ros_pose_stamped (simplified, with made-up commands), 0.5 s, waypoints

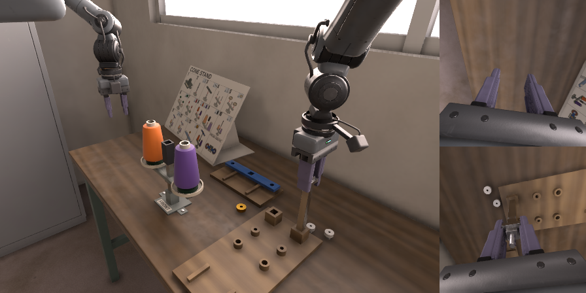R 460 -301 176, 0 0 -100, -100 -7 0, 26. L 283 382 171, 0 0 -100, 99 -13 0, 42. Base. Camera -9 -592 528, 54 70 -46, 80 -61 1
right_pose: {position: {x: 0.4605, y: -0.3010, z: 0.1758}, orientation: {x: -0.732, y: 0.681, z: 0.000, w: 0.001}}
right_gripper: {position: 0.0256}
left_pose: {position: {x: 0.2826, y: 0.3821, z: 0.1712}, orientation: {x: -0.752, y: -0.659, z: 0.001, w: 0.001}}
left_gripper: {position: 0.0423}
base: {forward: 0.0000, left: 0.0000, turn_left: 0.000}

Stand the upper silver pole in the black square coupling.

right_pose: {position: {x: 0.4602, y: -0.3013, z: 0.2041}, orientation: {x: -0.732, y: 0.681, z: 0.000, w: 0.001}}
right_gripper: {position: 0.0000}
left_pose: {position: {x: 0.2826, y: 0.3821, z: 0.1712}, orientation: {x: -0.751, y: -0.660, z: 0.001, w: 0.001}}
